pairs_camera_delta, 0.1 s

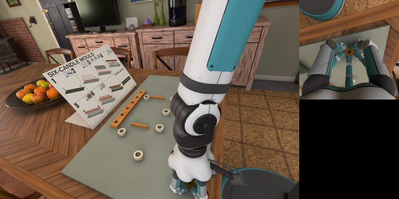R 110 227 404, 12 82 56, -99 9 9, 25, tips 0 -20 146, 20 -7 145, 12 17 145, -12 16 146, -18 -7 146. Base. Camera 455, -12 -82 -56

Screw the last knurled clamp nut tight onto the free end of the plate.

position x=-1 y=-16 z=-6 rotation rx=-0.3 ry=-2.4 rz=-1.8 grip=-15 thumb thumb_x=+0 thumb_y=+7 thumb_z=-4 index index_x=-10 index_y=+4 index_z=-5 middle middle_x=-6 middle_y=-9 middle_z=-5 ring ring_x=+6 ring_y=-10 ring_z=-6 little little_x=+10 little_y=+4 little_z=-5 | base forward=+0 left=+0 turn_left=+0.0
